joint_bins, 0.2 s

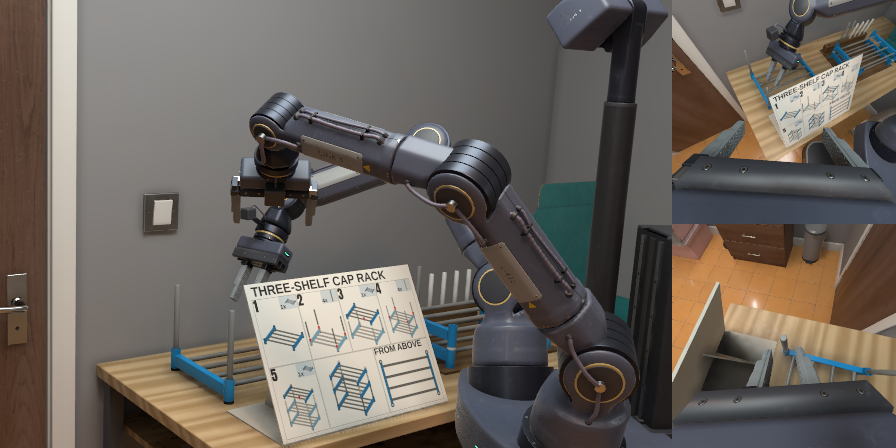R joints 42 29 24 82 4 53 -77, 555 -355 214, 38 43 -82, 75 -66 0, 32. L joints -16 43 27 52 0 78 -57, 522 -104 423, -4 -65 -76, -100 6 0, 110. Torso joints 588. Base. Camera 630 1386 677, -14 -97 -17, -99 13 6

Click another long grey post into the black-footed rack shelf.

144 111 124 148 139 112 132 74 128 128 128 128 128 128 128 255 128 128 128 128
